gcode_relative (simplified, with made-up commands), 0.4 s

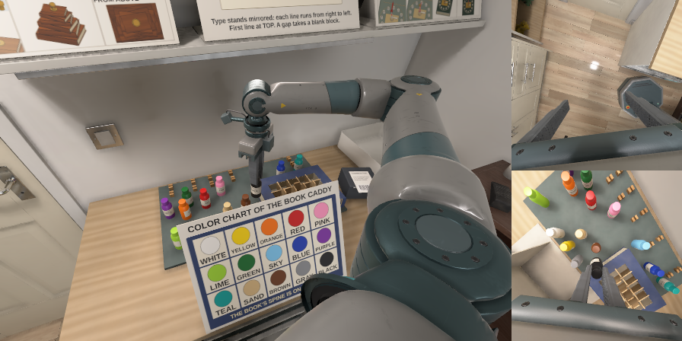R 479 -429 197, 0 1 -100, 34 -94 0, 23. L 435 545 332, 0 0 -100, 0 -100 0, 128. Base. Head -45 42. Camera 113 -59 694, 52 -53 -67, -71 -71 0

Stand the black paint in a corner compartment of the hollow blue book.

T1 G91 G1 X-51.0 Y-83.5 Z-6.8 A0.0 B0.0 C0.0 S0.1
